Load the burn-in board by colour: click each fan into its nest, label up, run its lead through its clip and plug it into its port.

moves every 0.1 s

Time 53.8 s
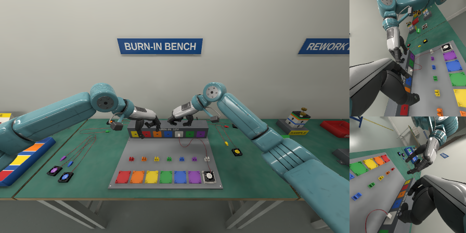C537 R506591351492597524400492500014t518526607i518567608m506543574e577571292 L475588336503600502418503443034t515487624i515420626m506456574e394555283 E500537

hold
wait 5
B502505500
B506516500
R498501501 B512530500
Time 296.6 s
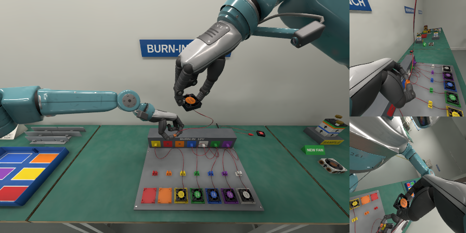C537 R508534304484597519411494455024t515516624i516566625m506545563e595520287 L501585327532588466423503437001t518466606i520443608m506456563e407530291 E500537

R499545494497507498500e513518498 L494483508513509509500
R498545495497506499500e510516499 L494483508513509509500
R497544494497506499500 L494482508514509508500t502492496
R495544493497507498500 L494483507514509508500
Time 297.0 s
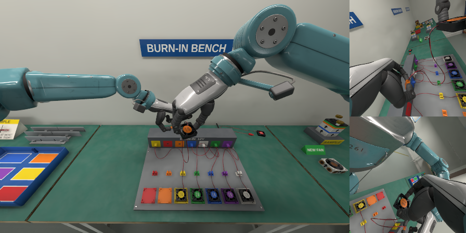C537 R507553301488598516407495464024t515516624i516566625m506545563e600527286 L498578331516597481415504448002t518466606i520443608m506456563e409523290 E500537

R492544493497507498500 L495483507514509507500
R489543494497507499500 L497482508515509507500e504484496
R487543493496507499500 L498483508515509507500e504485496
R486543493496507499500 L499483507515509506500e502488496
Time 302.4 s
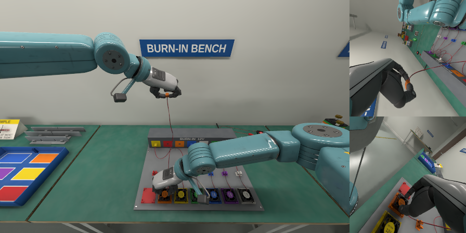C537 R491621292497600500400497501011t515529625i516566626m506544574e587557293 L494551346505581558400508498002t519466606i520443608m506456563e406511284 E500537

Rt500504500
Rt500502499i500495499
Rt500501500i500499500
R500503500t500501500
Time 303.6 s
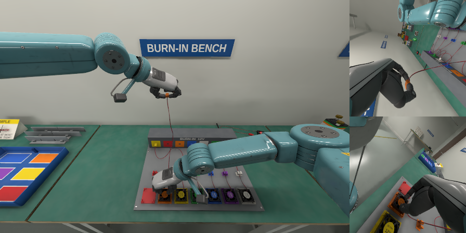C537 R491623293497600500400497501008t515531624i515563625m506544574e586558293 L494551346505581558400508498002t519466606i520443608m506456563e406511283 E500537

hold
R500501499
hold
Rt501500500
R500498499t501496500i500503500
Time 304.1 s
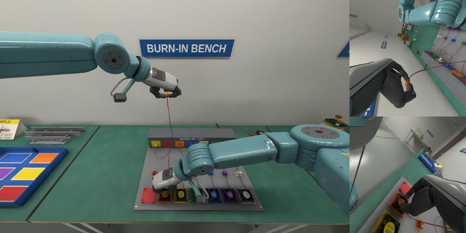C537 R491623293496600501400496501008t515531624i515563625m506544574e587559293 L494551346505581558400508498002t519466606i520443608m506456563e406511284 E500537

R500491499 Lt500492496
R503481500499501501500t500504500i501495500
R508474503499502500500i500495500
R517476507500506500500i500495500
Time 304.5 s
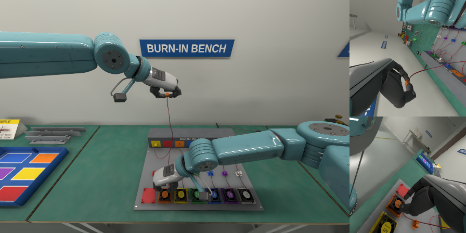C537 R492616293496600500400496502005t515532624i516561626m506544574e589555293 L494551346505581558400508498002t519466606i520443608m506456563e406511284 E500537

R530484515500511500500t500505500i500495500
R539492523500514500500t500504500i501495500e536489482
R542495528500513500500t500504500i501494500
R540497531499511500500t500504500i501494500
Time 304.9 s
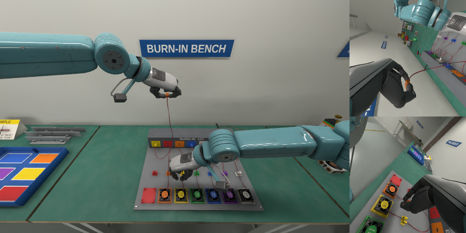C537 R507611302496600501402495520000t515537624i516555626m506544574e603551286 L494551346505581558400508498002t519466606i520443608m506456563e406511284 E500537

R538498535499509500500t500504500
R533498533500507500500t500505500
R525498526501505499500t500503499i501495499
R515498516500503499500t500508497i501491497m500500498
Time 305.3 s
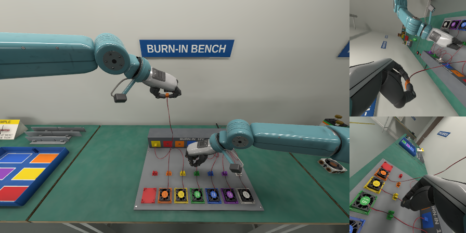C537 R521610315496600501405496531000t515540625i517552626m506544574e611549280 L494552346505581558400508498002t519466606i520443608m506456563e406511284 E500537

R507499508t500504498i501494498m500500497
Rm500500497
R500501500m500500497
Rm500500497
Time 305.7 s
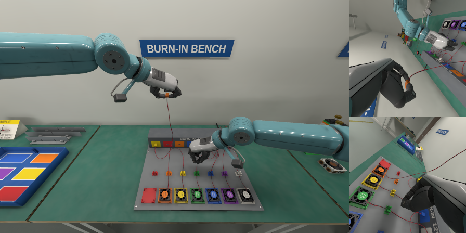C537 R523610317496600501405496532000t515540624i517551626m506544569e611549280 L494552346505581558400508498002t519466606i520443608m506456563e406511284 E500537

hold
Ri500496499
hold
R499501499t500504499
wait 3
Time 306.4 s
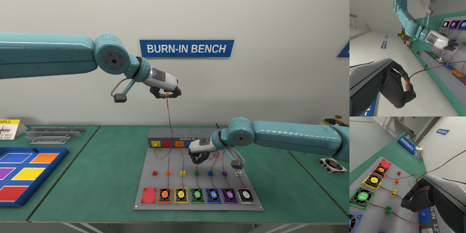C537 R523610316496600501405496532000t515540624i517551626m506544568e611549280 L494552346505581558400508498002t519466606i520443608m506456563e406511284 E500537

R491501497502500501500t501504499
R481503494503499501500
R469505489504497501500i501497499 L500500500501500500500
R461506486505496501500t500503499e476505518 L500500500501501500500
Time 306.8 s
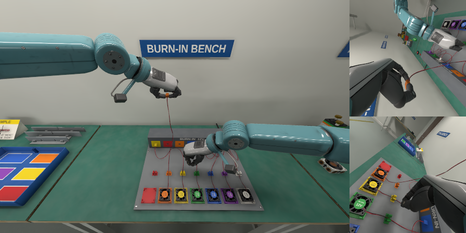C537 R515612314495600504405494529000t515540624i517551626m506544568e607551283 L494552346505581559400508498002t519466606i520443608m506456563e406511284 E500537

R457506484506497502500 L500500500501501500500
R457507486506497502500
R465508493505497501500 L500500500501500500500
R474508501503498501500 L500500500502501500500
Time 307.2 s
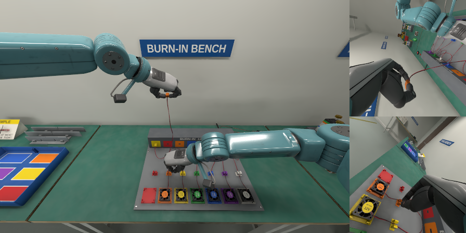C537 R498614309493599512403490524000t515540624i517552626m506544568e595555290 L494551346505580560400508499002t519466606i520443608m506456563e406511284 E500537

R486509509
R494510514 L500501500
R499508515 L500502500501500500500
R500507514 L500504501
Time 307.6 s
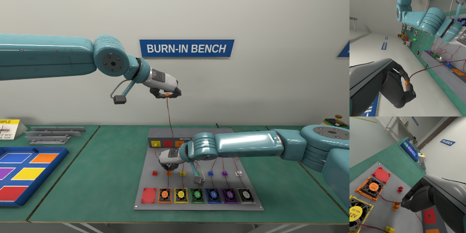C537 R494618314492599513403490523000t515540624i517551626m506544568e591558292 L494552346506579561400508500002t519466606i520443608m506456563e406512283 E500537

R501507512t501505498i501494498 L500507501
R501508510t501509496i502490496m500500499 L500511502
R501510506t501510496i502489496m500500497 L500514503
R500512503 L500516504
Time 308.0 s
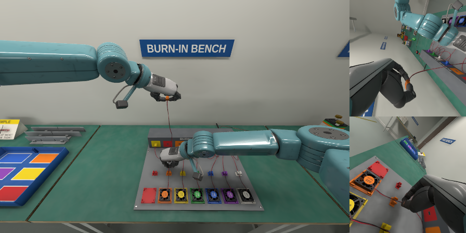C537 R494622318492599513403489524000t515541624i519550625m506544567e589559292 L494556347506579561400507500002t519466606i520443608m506456563e406513284 E500537

R500511501t501510497m500500497 L500521505
R500509500m500500497 L500527507e503509506
R500506500i500489496m500501498 L500537508e505512508
R500502500 L500544508e504517509
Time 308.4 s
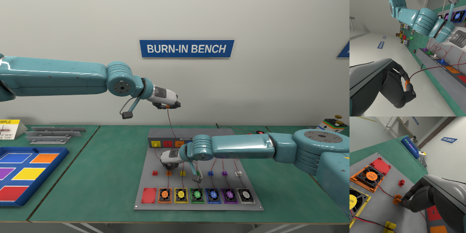C537 R494626319492599513403489523000t515541624i519550625m506544563e589561292 L494568350506579561400507500002t519466606i520443608m506456563e407518287 E500537

R500493500t502510497m500501499 L500546508e504521510
R501482500t502511497e503488502 L500540507
R506475500500501500500t501502499i499499499m500499502e508482500 L500525504
R515472500499504500500t501486501i498518502m500498507e515480496 L500510501
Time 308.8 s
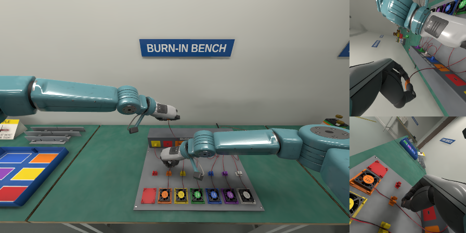C537 R495619318492599513404489524000t514540624i518549625m506545563e591557292 L495583353506579561400508500002t519466606i520443608m506456563e409525290 E500537

R531478499497508499500t501475500i497532501m500500508 L502506498500501500500
R546483500496511499500t501476500i498528500m500500509 L505507496500502499500
R554487500496513499500i499516498 L511516489499505499500
R556487500496513499500 L516525482498507498500
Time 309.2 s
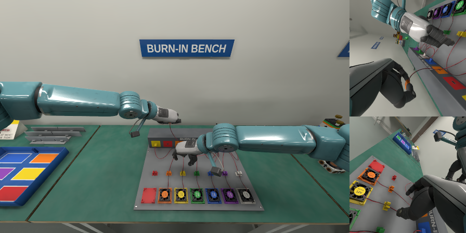C537 R512611318495599510408492539031t515515625i515579626m506544574e605551284 L497588351509579561400509504002t519466606i520443608m506456563e409528291 E500537

R556488500495513499500e538487468 L520531478498508498500
R554489501495513499500e534487467 L520532478498508498500
R544491501496511500500e525491472 L518534481498507499500
R531493500497508500500 L513535487499506499500
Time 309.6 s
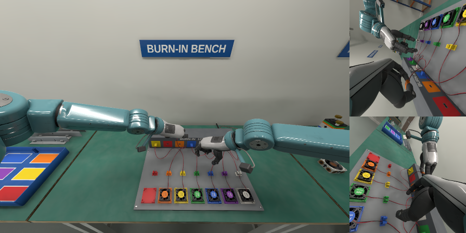C537 R534607318496600504417495555034t515513624i515580625m506544575e620547271 L505602342517580557402511514002t519466606i520443608m506456563e412538294 E500537

R516496500 L507537494
L502538500
L500535503
L500529505
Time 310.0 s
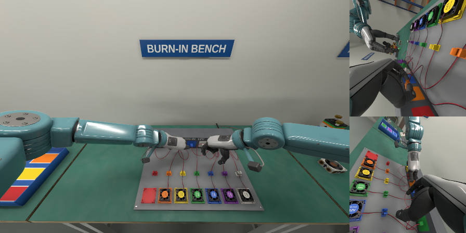C537 R539606318497600503419496558034t515513624i515580625m506544575e622546268 L507617341519581556402512517002t519466606i520443608m506456563e414551295 E500537

L500520505
L499512505
L499506503
L500502501
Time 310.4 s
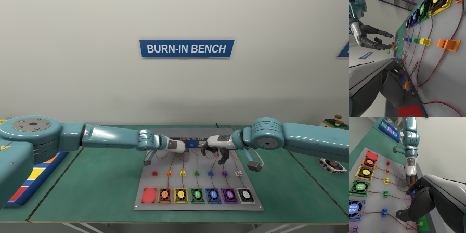C537 R539606318497600503419496558034t515513624i515580625m506544575e622546268 L507624343520580556402512517002t519466606i520443608m506456563e416554295 E500537

hold
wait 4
L501499500
hold
hold
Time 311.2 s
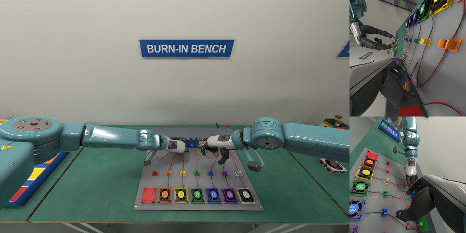C537 R539606318497600503419496558034t515513624i515580625m506544575e622546268 L507623343520580556402512517002t519466606i520443608m506456563e417554295 E500537

hold
L501500502
L501500505
L501500506
L500500505
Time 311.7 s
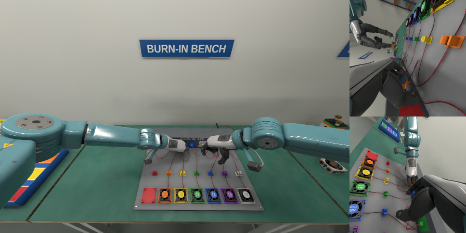C537 R539606318497600503419496558034t515513624i515580625m506544575e622546268 L508623344520580556402512517002t519466606i520443608m506456563e418552296 E500537

L500500504
L500500503
hold
L498500501
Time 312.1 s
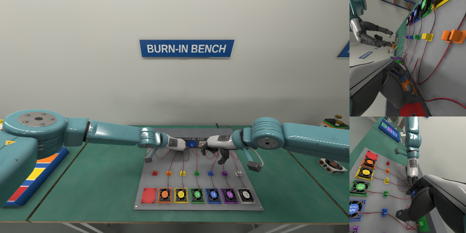C537 R539606318497600503419496558034t515513624i515580625m506544575e622546268 L508623346520580556402512517002t519466606i520443608m506456563e420550297 E500537

hold
L498500501
L498500502
L499500502500498500500
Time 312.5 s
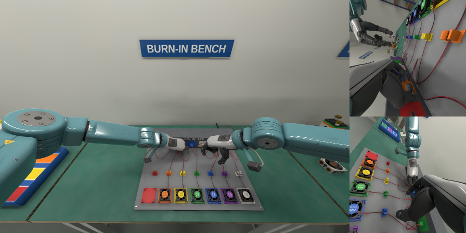C537 R539606318497600503419496558034t515513624i515580625m506544575e622546268 L507623346520580556402512517001t518465605i520444608m506456563e420550297 E500537

L500500502499497500500
L500500502500496500500
L501500503500495500500
L501500503500495500500
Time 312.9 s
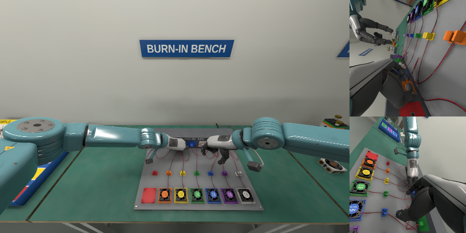C537 R539606318497600503419496558034t515513624i515580625m506544575e622546268 L507623346516581557401512512001t519465605i520444608m506456563e418556296 E500537

L500499503
hold
hold
hold
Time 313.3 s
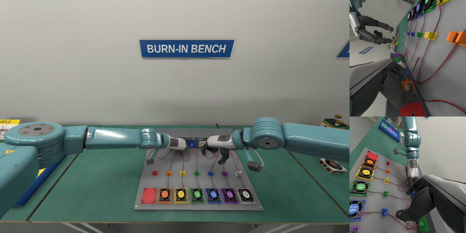C537 R539606318497600503419496558034t515513624i515580625m506544575e622546268 L508623346515581557401512510001t519465605i520444608m506456563e417558295 E500537

L499500503500501500500t501488494i502514491
L499500503500502500500t501481490i503520486
L499500503500503500500t502481489i504521485
L498500504500504499500t502481490
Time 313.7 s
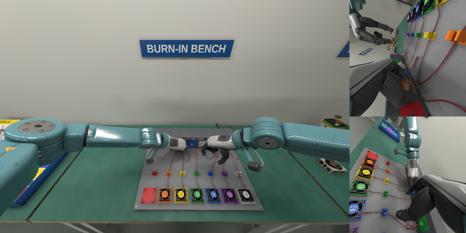C537 R539606318497600503419496558034t515513624i515580625m506544575e622546268 L508623346517581556401512513000t519464604i519443608m506456563e418555296 E500537

L498500505500505497500t501482490
L498499506500504497500i505522484
L498498507501504502500
L497498508501504506500
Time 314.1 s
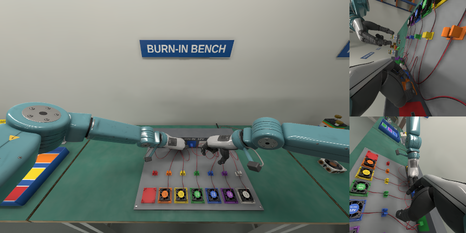C537 R539606318497600503419496558034t515513624i515580625m506544575e622546268 L508624347522581555403514520000t520463604i519443608m506456563e424545299 E500537

L497498509501503504500
L496499510500503499500
L496499509500503498500
L496498510500503499500e510494501
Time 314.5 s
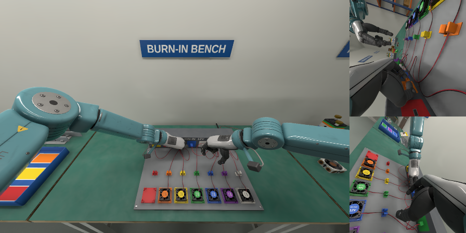C537 R539606318497600503419496558034t515513624i515580625m506544575e622546268 L508623348524581554404512525000t521462604i518443608m506456563e431538300 E500537

L496498511500503500500t498484492e508496501
L496499511500503500500t499483490
hold
hold
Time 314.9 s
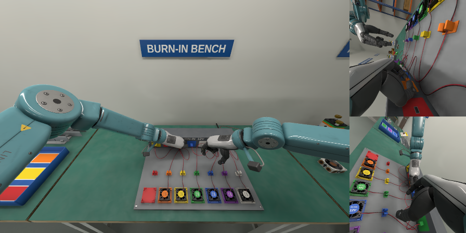C537 R539605318497600503419496558034t515513624i515580625m506544575e622546268 L508623348527581552405513529000t523462603i518443608m506456563e433537300 E500537

hold
hold
L498501507501496500500
L498501503501492500500
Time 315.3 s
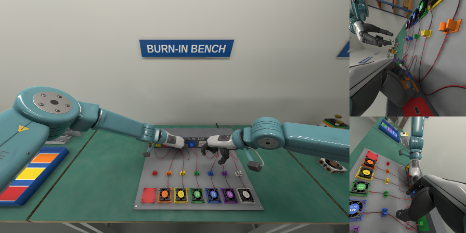C537 R539605318497600503419496558034t515513624i515580625m506544575e622546268 L508623348524580554404512525000t523461603i518443609m506456563e431538300 E500537

L500502499500491500500
L499501498500493500500t498487494i504518489
L498500498500496500500t500496498i501507497
Lt501500500i500500499
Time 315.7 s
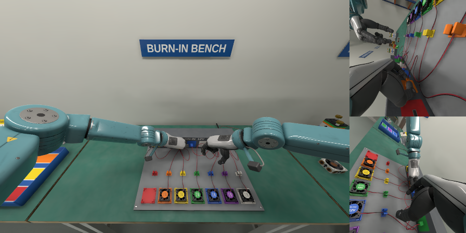C537 R539605318497600503419496558034t515513624i515580625m506544575e622546268 L508623347520580556402512517000t522463604i518442610m506456563e422548298 E500537

Lt502501499i500500499
Lt501501500i500499499
Lt501502499i500499499
Lt501503499i500498499
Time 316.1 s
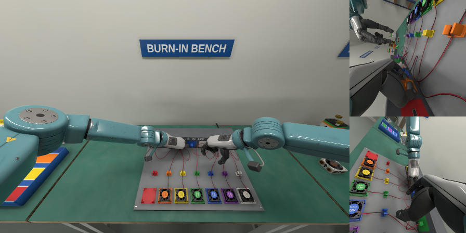C537 R539605318497600503419496558034t515513624i515580625m506544575e622546268 L507623347520580556402512517002t523465603i518439609m506456563e421548297 E500537

Lt501503500i500498499
Lt500501500
Lm500500501
Lt497500502i500499500m500501505
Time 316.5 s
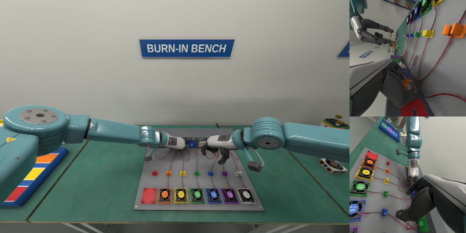C537 R539605318497600503419496558034t515513624i515580625m506544575e622546268 L507623347520580556402512517005t523466603i518438608m506456564e421548297 E500537

Lt496501503m500500506
Lt496502502m500500506
Lt497502501m500500506
hold
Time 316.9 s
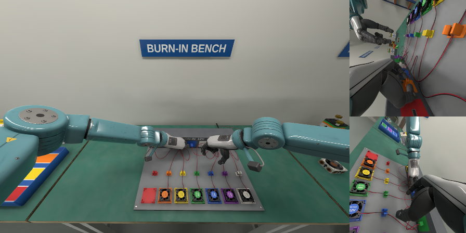C537 R539605318497600503419496558034t515513624i515580625m506544575e622546268 L507623347520580556402512517007t519468606i518437608m506456572e421548297 E500537

L501500498500499500500
L502500493500496501500m500500501
L501499489500492503500m500500501
L498498489500489503500i500501499
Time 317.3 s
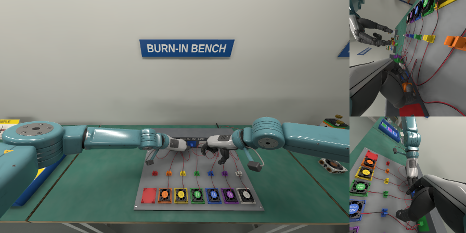C537 R539605318497600503419496558034t515513624i515580625m506544575e622546268 L507623344513581557401510509007t518468606i518437608m506457574e417557295 E500537

L499497490501489503500
L500498494501493502500
hold
hold
Lt499498500i500502500
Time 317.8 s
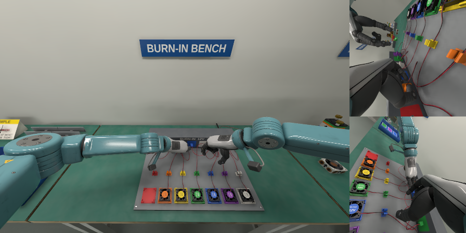C537 R539605318497600503419496558034t515513624i515580625m506544575e622546268 L507622342506581559400507500007t518468606i518437608m506457574e415565292 E500537

Lt500496500i501505500
hold
Lt500497500i500504500
hold
Lt500498500
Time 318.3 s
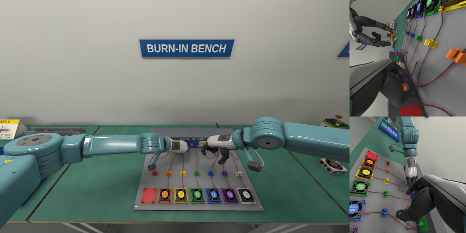C537 R539605318497600503419496558034t515513624i515580625m506544575e622546268 L507622342506581559400507500000t518464606i518443608m506457574e415565292 E500537

Lt500503500
Lt501495497i502508496m500500499
Lt500500501i500501500m500500501
Lt500496498i500504498m499500500
Lt501491495i501508495m500500497
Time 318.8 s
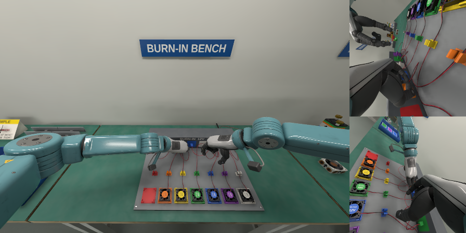C537 R539605318497600503419496558034t515513624i515580625m506544575e622546268 L507622342506581559400507500000t518462605i519446606m506457574e415565292 E500537

L500500503t499500501i499497501m500500501
L499500506t499502503i499495503m500500501
L499500508t499503503i499494503m500500502
L499501508
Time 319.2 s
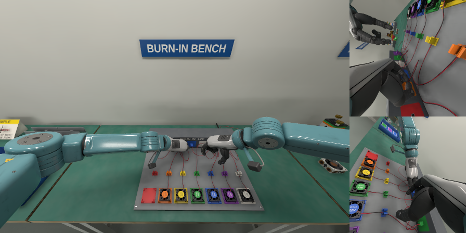C537 R539605318497600503419496558034t515513624i515580625m506544575e622546268 L507622344506581558400508501000t518462606i519443608m506457574e415564293 E500537

L499500508t500501500i500499500
L498499510t499501500
L497499511
L496499512t498502501
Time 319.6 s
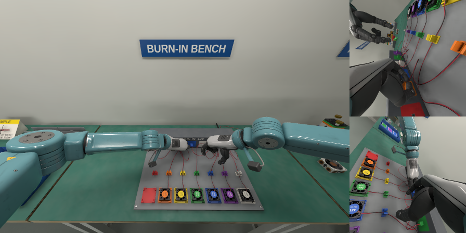C537 R539605318497600503419496558034t515513624i515580625m506544575e622546268 L507622345507581558400508501000t519462606i519444607m506457574e416563294 E500537

L495500513t499498499i500502500m500500499
L495500515t499492496i501507497m500500497
Lt500486492i502513493
R500501502 L494499513t500484490i502514492m500500497
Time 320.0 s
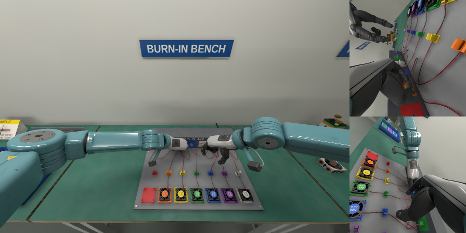C537 R539605318497600503419496558034t515513624i515580625m506544575e622546268 L507623346507581558400508502000t521459604i520446604m506457572e417563294 E500537

L496499507t500487492i502512494m500500497
L498499500t499488494i501510496
L499499497t499495497i500505498m500500499
L499499494t498506502i499494502m500500502
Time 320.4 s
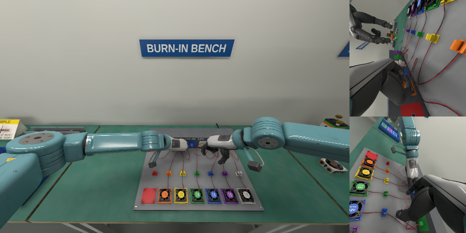C537 R539605318497600503419496558034t515513624i515580625m506544575e622546268 L507622345506581559400507501000t520458604i519447605m506457569e416564293 E500537

L500500491t497515502i498486503
L501500489t497517502i498486502m500500502
R500496500 L501496493499500499500t499511501m500500502
R500492500 L500491496497500500500i500497500m500500503
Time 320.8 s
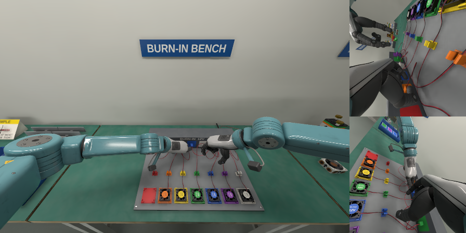C537 R539605318497600503419496558034t515513624i515580625m506544575e622546268 L507622341507581558400508500014t517473606i517432608m506457572e414565292 E500537

R500486500 L500482497494500500500
R500481500 L501474495491501500500
R500479500 L501465493488501500500
R500479500 L500458491486501500500
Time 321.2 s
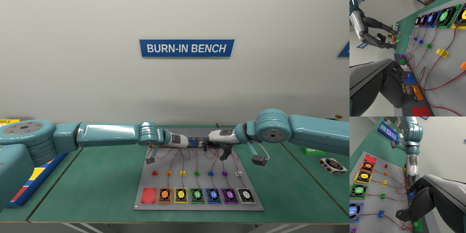C537 R539597318497600503419496558034t515513624i515580625m506544575e623543267 L507612339507587548400508500015t517474607i518432608m506457574e414553295 E500537

R500479500 L500455490484501500500
R500479500 L500457490484501500500
R501484500e500490499 L501465492487501500500
R500489500 L501476494490501500500
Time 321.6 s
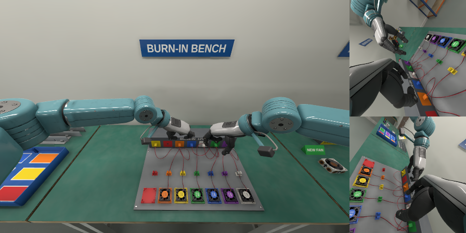C537 R539589318497600503419496558034t515513624i515580625m506544575e623540267 L507594334507595529400508500015t517474607i518432608m506457574e414541295 E500537

R500495500 L500487497
L500496499
hold
hold
hold
